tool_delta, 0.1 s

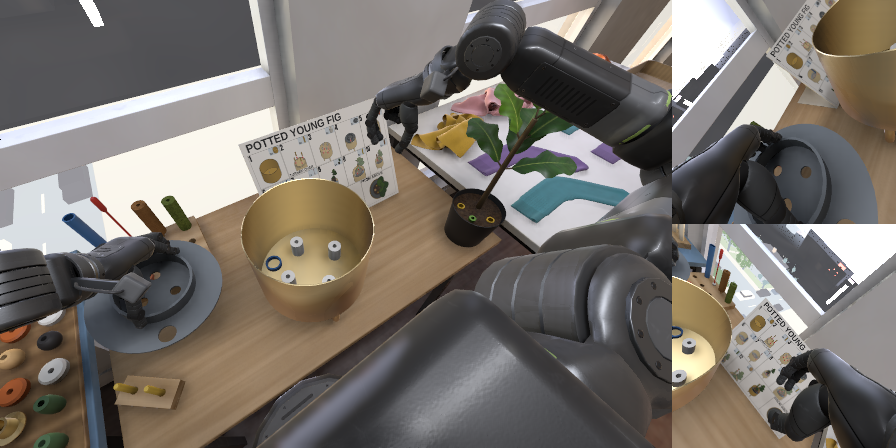R 107 338 455, 0 100 0, -78 0 63, 34, tips 15 22 125, 24 71 125, 6 71 125, -10 40 66, -22 39 59. L -301 455 213, -1 100 0, -1 0 -100, 96, tips 15 23 118, 22 -112 122, 4 -111 123, -13 -108 121, -28 -102 103. Base. Head -36 52. Camera 677, 1 80 60, 100 -2 0

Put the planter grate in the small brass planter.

R500500500500500500499t500501500i500499500m500500500r500500499l500500499 L508501445500501529500t496486504i499512503m501507501r500504501l500499499 B500500500 E500500
